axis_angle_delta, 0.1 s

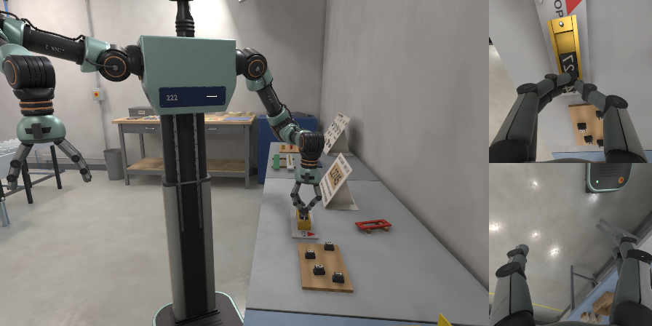R 383 -404 319, 0 0 -100, 0 100 0, 126, tips 0 -75 146, 12 74 147, -12 74 147. L 315 342 94, -3 -3 -100, 66 75 -5, 10, tips 0 14 145, 12 -8 144, -12 -18 147. Base. Camera 1158 -241 534, -89 37 -27, 38 92 -1

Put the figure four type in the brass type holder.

right position: 0.0 0.0 0.0; rotation: -0.77 -0.64 0.08 0.1
left position: -3.8 2.2 -0.4; rotation: -0.19 0.08 -0.98 3.4; gripper: 0.0; thumb: 0.0 -0.6 -0.2; index: 0.0 0.0 0.0; middle: 0.0 1.0 -0.3
base: 0.0 0.0 0.0
